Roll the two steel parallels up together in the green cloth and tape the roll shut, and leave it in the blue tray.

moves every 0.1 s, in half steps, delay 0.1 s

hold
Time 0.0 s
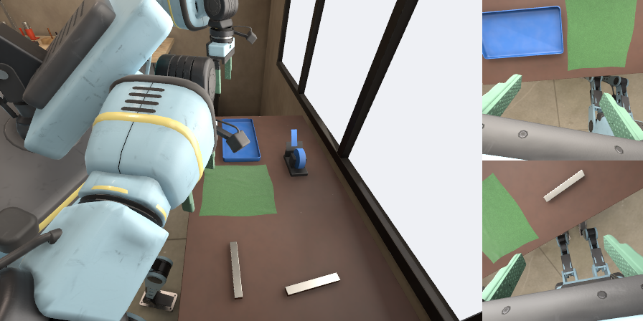C541 R482587329501600500477501403110e466550256 L488576429500600500477500403110e421536463

Re504508501
Re513526504
Re519540508
hold
hold
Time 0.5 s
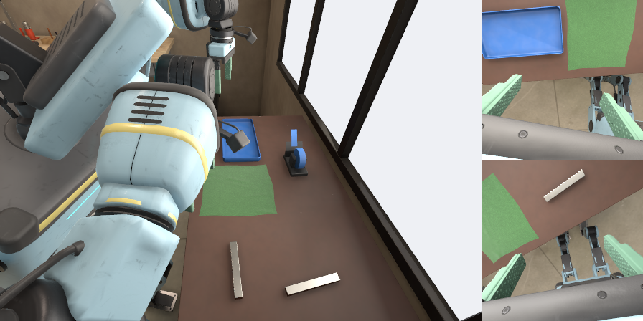C541 R482587329501600500477501403110e468556257 L489576429500600500477500403110e421536463

hold
B500499501
B503495508
B507488520
B512480533
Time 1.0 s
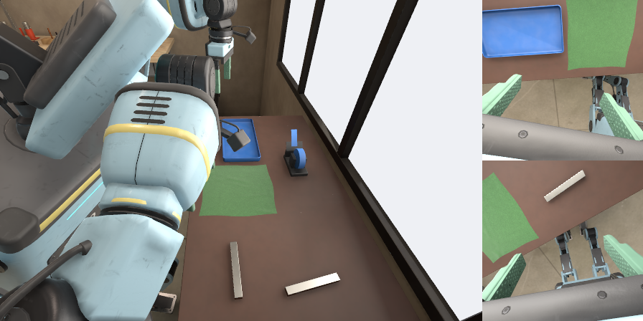C541 R483587329501600500480500402110e471556256 L487576430500600500480500402110e418536461

B515474543
B518470549
B519469552
B519469552
B518471549
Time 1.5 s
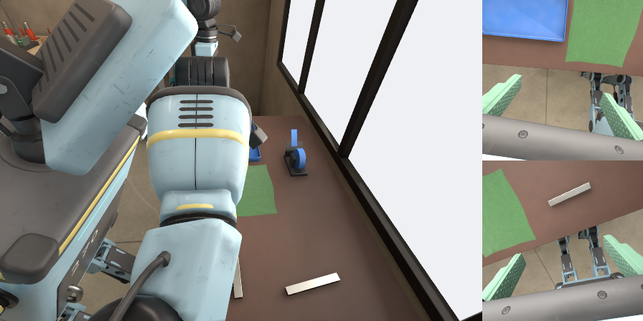C541 R489587328501600500497500400110e491556255 L475576428500600500497500400110e402536447

B515475542
B511481531
B507488521
hold
hold
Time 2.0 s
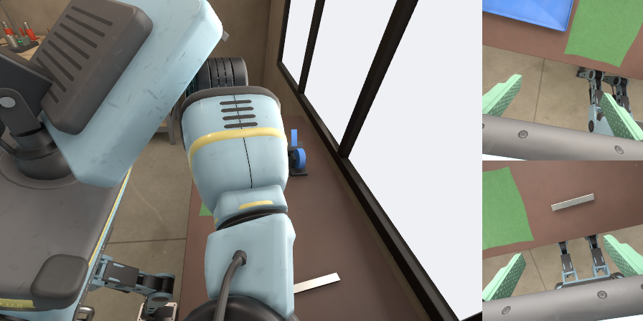C541 R493587328501600501508501400110e502556256 L469576426500600500508500400110e394536438

hold
hold
hold
hold
hold
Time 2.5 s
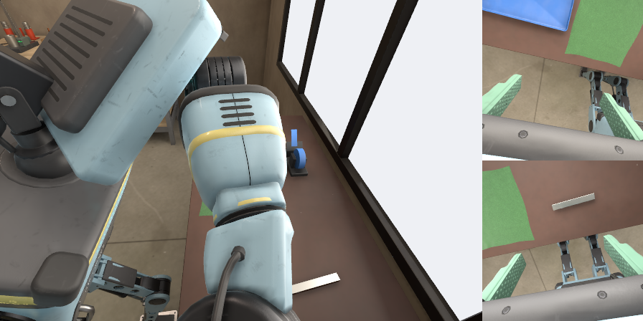C541 R493587329501600501508500400110e502556256 L469576426500600500508500400110e394536438

R504504500500500500460 L500500500500500500460
R523524491500498500460e502500480 L500500500500500500460
R546548480500494500460e500494464 L500500500500500500460
R563564472500494500460e503502455 L500502500500500500460
R569572469500494500470e509524461 L500502500500500500470
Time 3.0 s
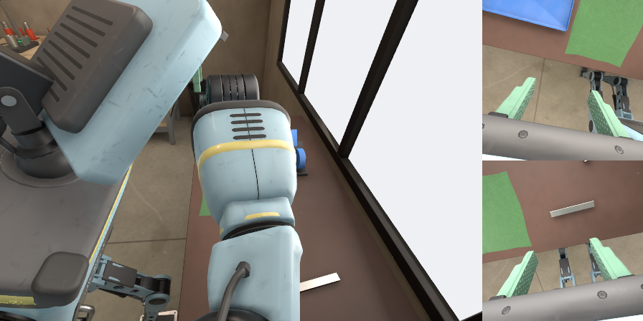C541 R502596325501600500511500401060e502556250 L469576426500600500508500400060e394536438

R571572471500494500500
R573574471500494500500
R573574469500494500500
R571576469500494500500
R571574471500494500500 L500502500
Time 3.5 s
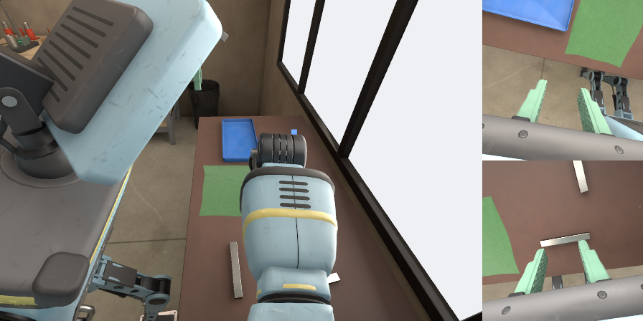C541 R521615317500600500516500401044e506568242 L469576426500600500508500400044e394537438

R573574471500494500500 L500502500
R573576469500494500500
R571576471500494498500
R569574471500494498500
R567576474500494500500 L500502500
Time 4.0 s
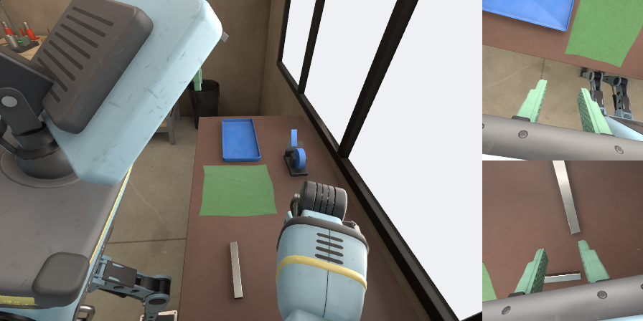C541 R540636309500600500522500402044e507581240 L469576426500600500508500400044e394537438

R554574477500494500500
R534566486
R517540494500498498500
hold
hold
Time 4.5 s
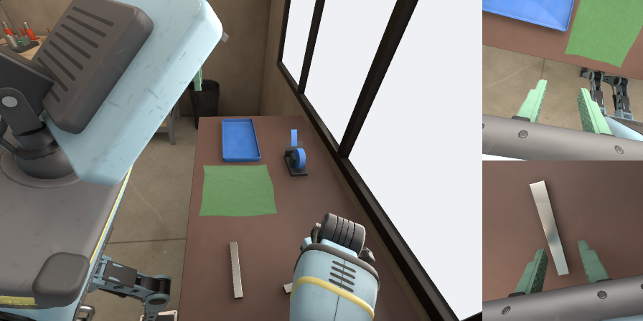C541 R549649306500600500525500403044e508588242 L469577426500600500508500400044e394537438

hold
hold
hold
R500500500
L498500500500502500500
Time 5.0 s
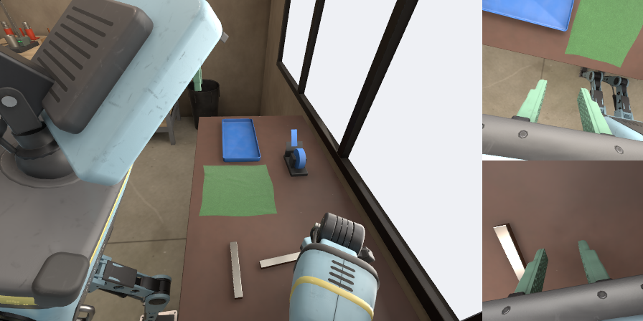C541 R549649306500600500525500403044e508588242 L469577426500600500508500400044e394537438

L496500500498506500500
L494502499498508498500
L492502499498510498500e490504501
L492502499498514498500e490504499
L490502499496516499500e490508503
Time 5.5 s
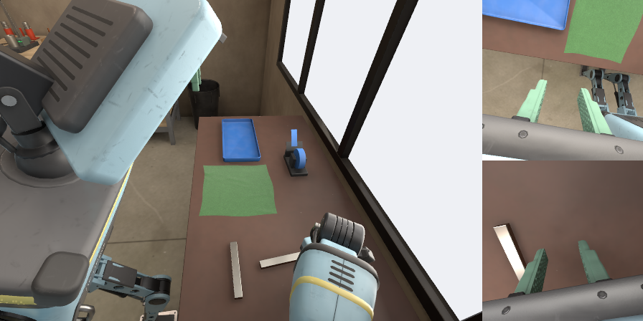C541 R549649306500600500525500403044e507588242 L467577426501600498499498400044e392538439

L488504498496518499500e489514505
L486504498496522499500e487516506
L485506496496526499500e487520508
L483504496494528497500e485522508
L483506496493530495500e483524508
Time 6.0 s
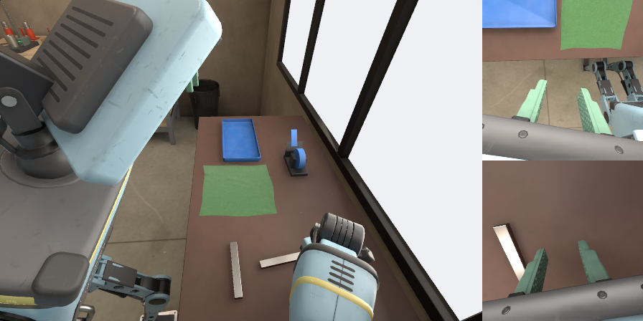C541 R549649306500600500525500403044e508588241 L463578425502600493478494403044e388543441

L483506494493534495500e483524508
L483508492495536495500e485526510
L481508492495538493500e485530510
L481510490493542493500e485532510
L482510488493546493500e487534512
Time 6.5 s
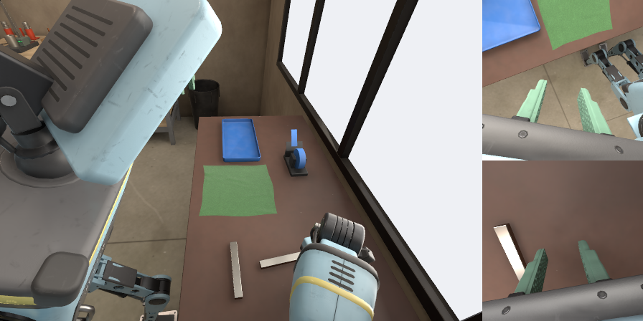C541 R549649306500600500525500403044e508588241 L459580423505599486446491416044e384551444

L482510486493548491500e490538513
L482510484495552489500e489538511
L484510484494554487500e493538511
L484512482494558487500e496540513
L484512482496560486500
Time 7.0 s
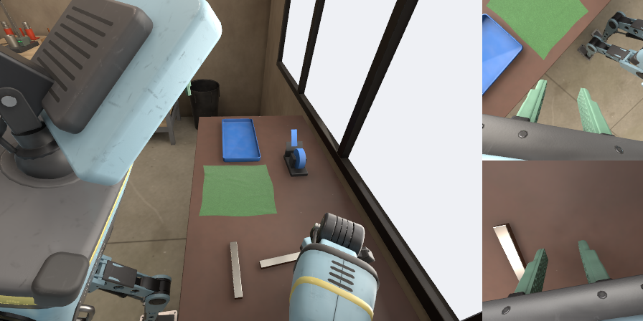C541 R549649306500600500525500403044e507588241 L454583419507597478412496452044e381561447

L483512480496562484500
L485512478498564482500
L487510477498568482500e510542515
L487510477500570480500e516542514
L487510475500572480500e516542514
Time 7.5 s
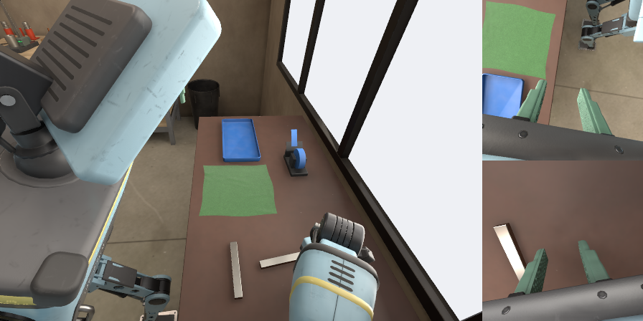C541 R549649306500600500525500403044e507588242 L450586413507595471401511512044e383573450

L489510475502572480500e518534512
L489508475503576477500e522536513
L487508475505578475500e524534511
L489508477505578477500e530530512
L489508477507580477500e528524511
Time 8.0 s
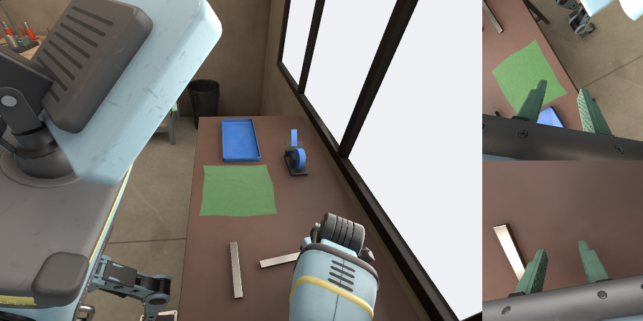C541 R549649306500600500525500403044e507588242 L447588406506595469437528573044e389582454

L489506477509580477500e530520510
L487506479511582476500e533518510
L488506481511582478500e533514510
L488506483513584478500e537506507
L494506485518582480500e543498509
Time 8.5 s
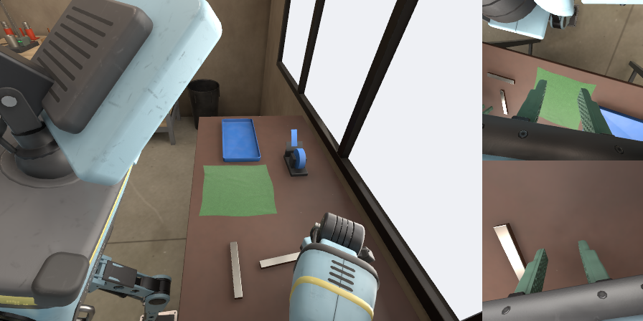C541 R549649306500600500525500403044e508588241 L444590401505597475512524596044e398586456

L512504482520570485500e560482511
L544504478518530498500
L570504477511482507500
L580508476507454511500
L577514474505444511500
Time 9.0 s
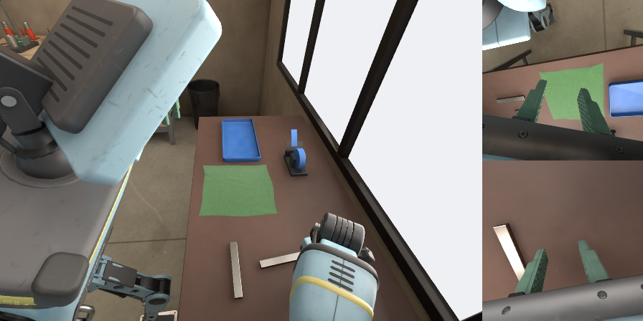C541 R549649306500600500525500403044e508588242 L456591396503599488526511596044e419577457

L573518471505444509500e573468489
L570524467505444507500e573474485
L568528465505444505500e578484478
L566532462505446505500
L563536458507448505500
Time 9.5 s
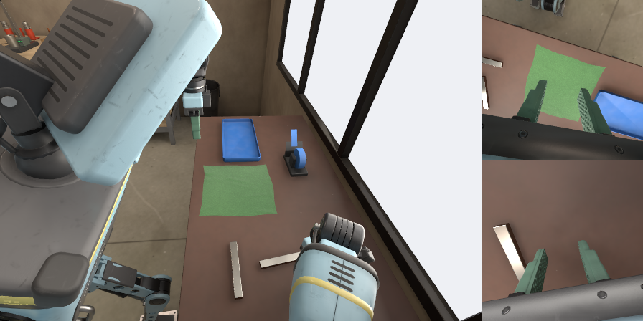C541 R549649306500600500525500403044e508588241 L474598387499600494476506597044e440572453

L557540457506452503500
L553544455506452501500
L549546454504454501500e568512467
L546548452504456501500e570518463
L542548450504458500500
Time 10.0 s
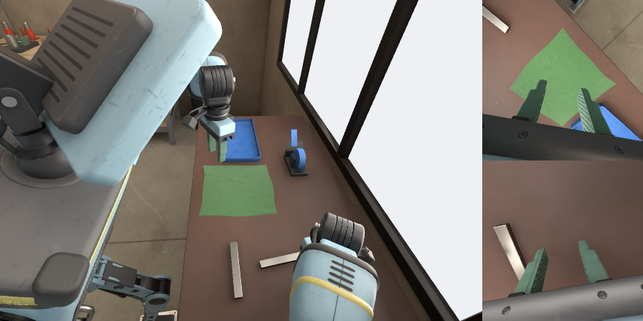C541 R549649306500600500525500403044e508588241 L488610374497600498438500578044e459573444

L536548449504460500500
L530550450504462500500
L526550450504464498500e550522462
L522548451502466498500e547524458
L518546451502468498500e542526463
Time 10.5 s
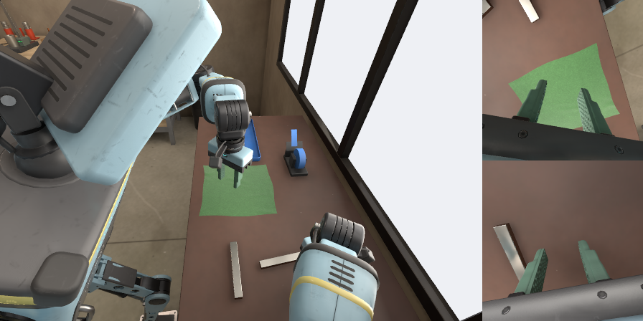C541 R549649306500600500525500403044e507588242 L496623361498600501415497552044e474577433

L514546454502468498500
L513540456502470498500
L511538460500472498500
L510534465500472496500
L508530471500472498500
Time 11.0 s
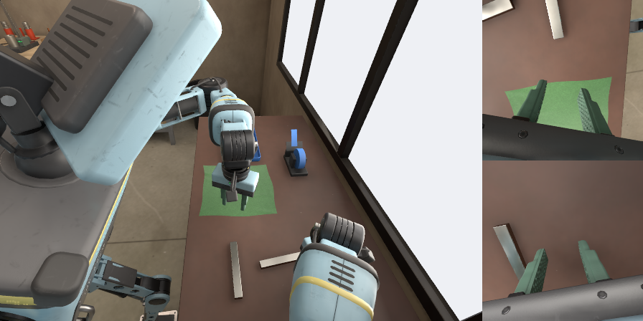C541 R549649306500600500525500403044e507588242 L499634350499600502404499526044e482582424

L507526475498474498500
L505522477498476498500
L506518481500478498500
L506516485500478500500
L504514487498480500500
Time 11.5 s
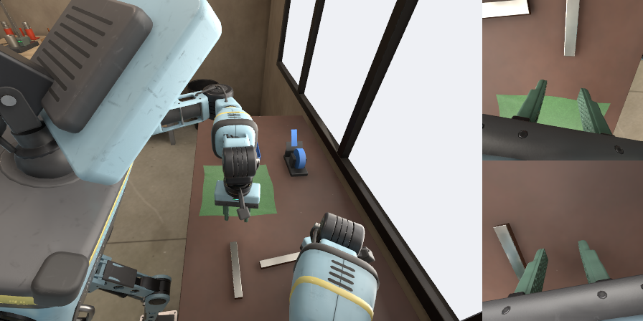C541 R549649306500600500525500403044e507588242 L501640344499600501400499504044e485586419

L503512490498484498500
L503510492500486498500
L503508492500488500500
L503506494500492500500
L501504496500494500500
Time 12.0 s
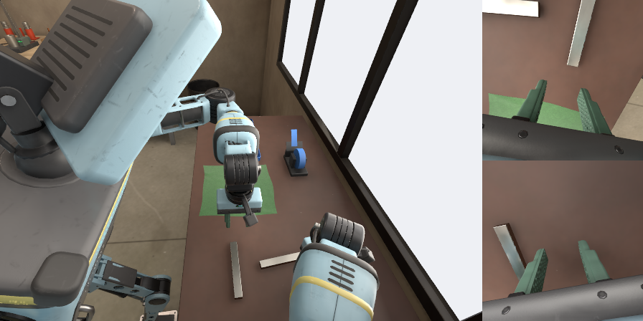C541 R549649306500600500525500403044e507588242 L502642342500600500400500492044e487587417

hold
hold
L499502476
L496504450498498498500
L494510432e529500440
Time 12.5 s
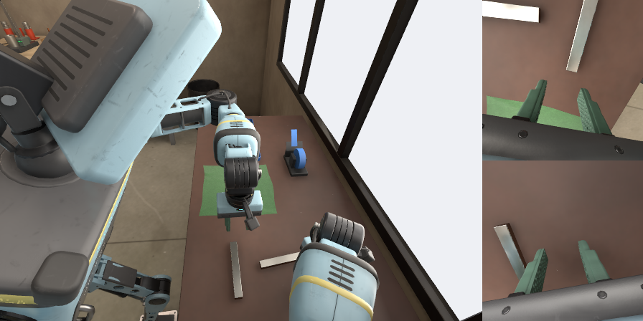C541 R549649306500600500525500403044e507588242 L501643336500600500401500490044e489588412

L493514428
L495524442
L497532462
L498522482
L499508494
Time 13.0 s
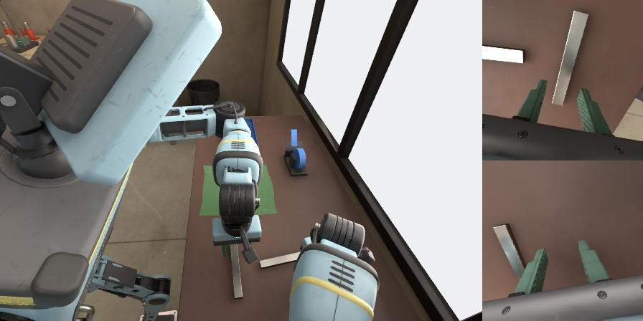C541 R549649306500600500525500403044e507588242 L500649324500600500401500489044e494591401

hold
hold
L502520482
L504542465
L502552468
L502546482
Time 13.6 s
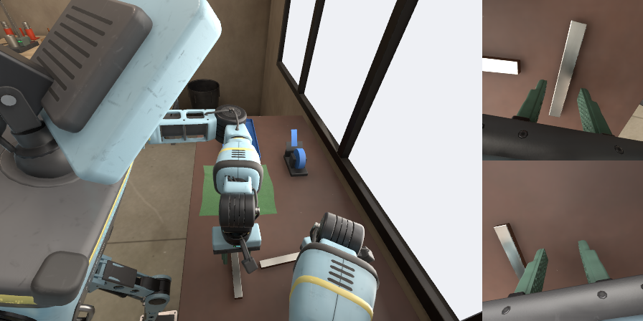C541 R549649306500600500525500403044e507588242 L501655319500600499401500489044e495595395

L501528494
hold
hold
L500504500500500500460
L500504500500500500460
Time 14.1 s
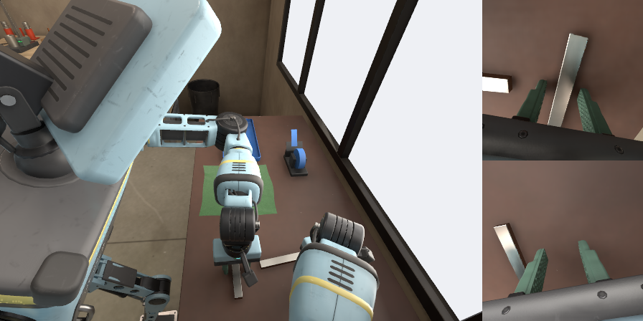C541 R549649306500600500525500403044e507588242 L501659317500600499401500489044e495597394

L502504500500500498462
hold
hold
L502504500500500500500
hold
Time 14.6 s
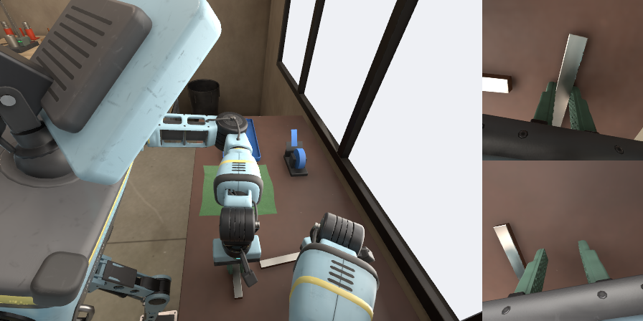C541 R549649306500600500525500403044e507588242 L501659317500600499401500490019e495597394

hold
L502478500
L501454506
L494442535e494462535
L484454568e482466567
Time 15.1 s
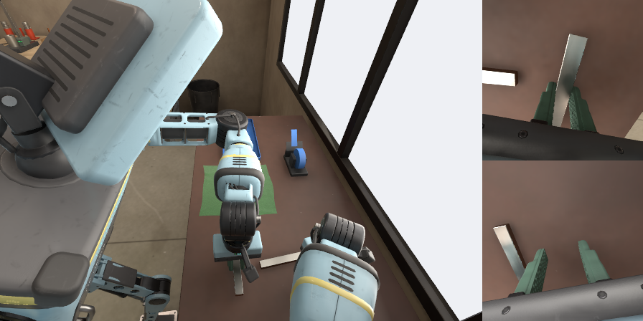C541 R549649306500600500525500403044e508588241 L500652320500600499401500490019e495593398

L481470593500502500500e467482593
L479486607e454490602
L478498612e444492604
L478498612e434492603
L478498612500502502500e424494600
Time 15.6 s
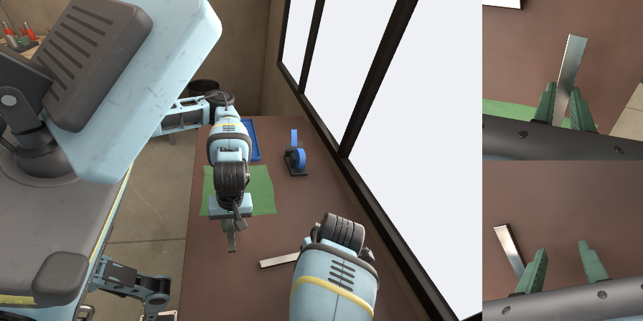C541 R549649306500600500525500403044e507588241 L495648348501600499400500490019e482590424

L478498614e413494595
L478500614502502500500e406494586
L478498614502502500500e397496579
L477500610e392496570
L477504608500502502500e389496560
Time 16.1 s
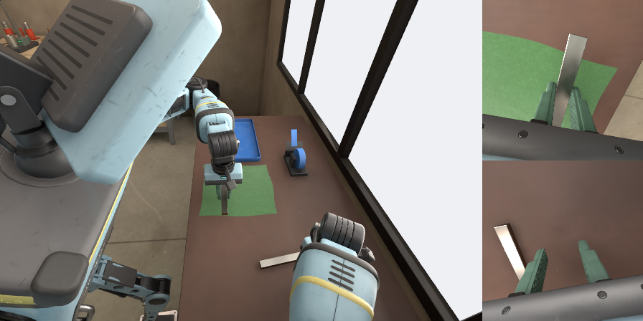C541 R549649306500600500525500403044e507588242 L489648378500600499400500492019e455589447

L481514591e405498544
L486522568e431502527
L495516539e463500513
hold
L500498500
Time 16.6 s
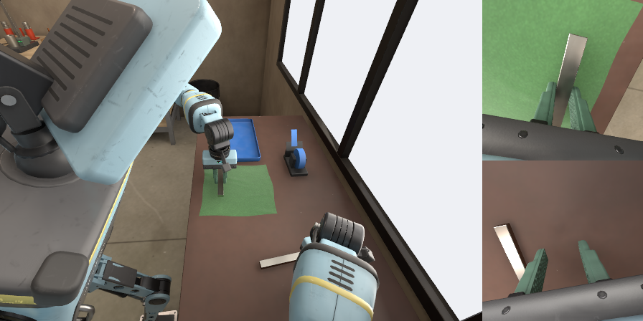C541 R549649306500600500525500403044e507588241 L486652393500600499400500493019e439588454

L500498498
R497498504 L498502498
R479492525 L494516499
R460486547 L488528498
R445484563500502500500 L490532499
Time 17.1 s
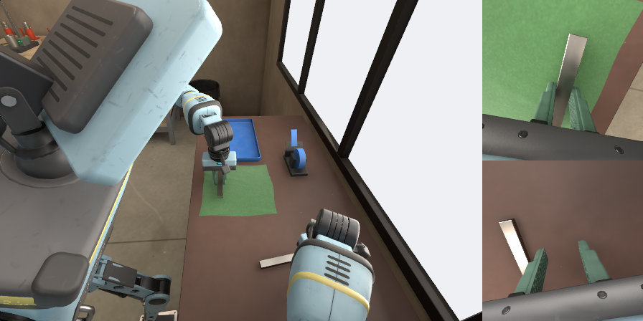C541 R545647311500600500525500403044e508587244 L485655393500600499400500493019e439589454

R440488570 L494530499500502500511
R449502561500502500500 L498518500
R461518545 L500508500
R479518523 L500504500
hold
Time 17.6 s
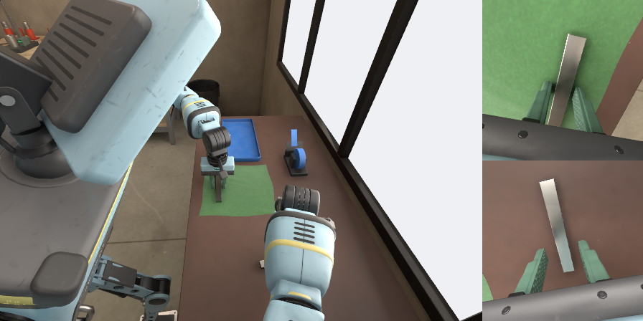C541 R533649324500600500523500403044e508588252 L484659393500600499400500494030e439591454

hold
hold
R521522503 L500472500
R539542503500502500500 L500438500
R534552502 L500420500
R520548502 L498422500
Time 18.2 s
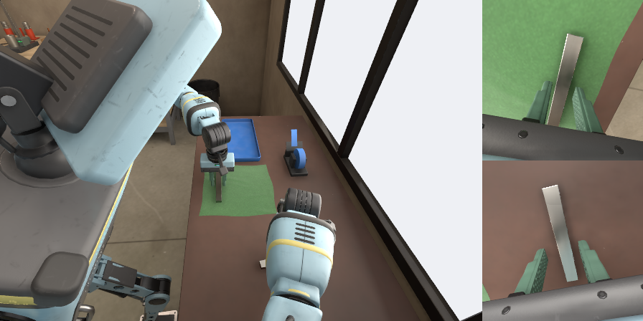C541 R538654325500600500523500403044e507592255 L484650393500600499400500494030e438588455

R508530501 L498452500
R504514500 L500482500
hold
R504514500500502500460
R504516500500502500460
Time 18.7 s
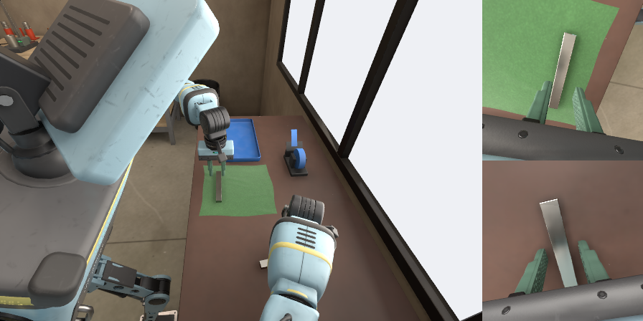C541 R539658325500600500523500403044e507593256 L484642393500600500400500494030e438586455

R504516500500500500460
R500516500500498502471
R498516498498500502500
hold
hold
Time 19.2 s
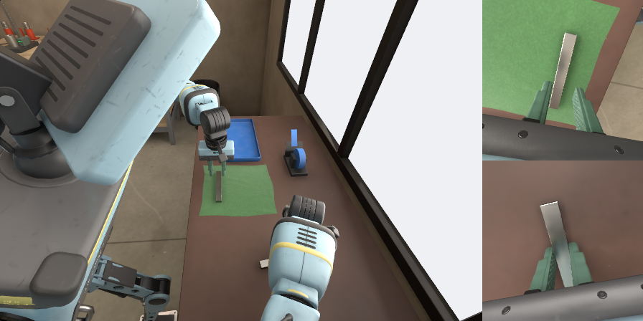C541 R540658325501600500522500402019e507593256 L484642393500600499400500494030e438586455

hold
hold
hold
L504502501
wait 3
R498500500
R500484500500502502500
R500464500500516502500
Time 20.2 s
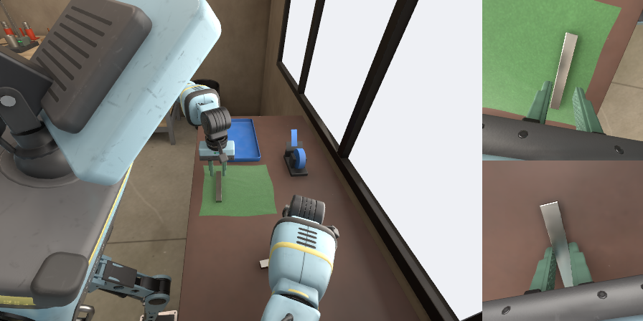C541 R540657325500600500522500402019e507593256 L484642393500600499400500494030e438586455

R500448498500530500500
R498446500498538500500
R500452500498536500500 L500500500
R500472500500522500500
hold
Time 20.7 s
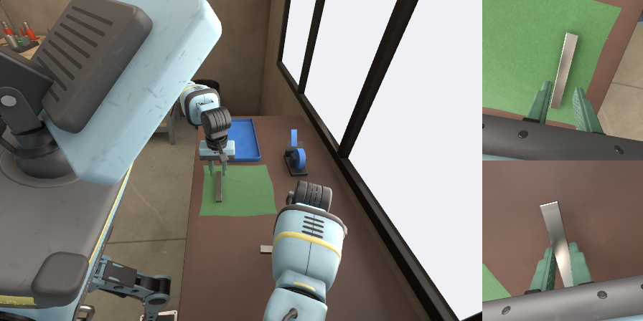C541 R540645325500600500494500400019e508587255 L484642393500600499400500494030e438586455

R500498500
hold
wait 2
B500501500
B498504500
B497508500
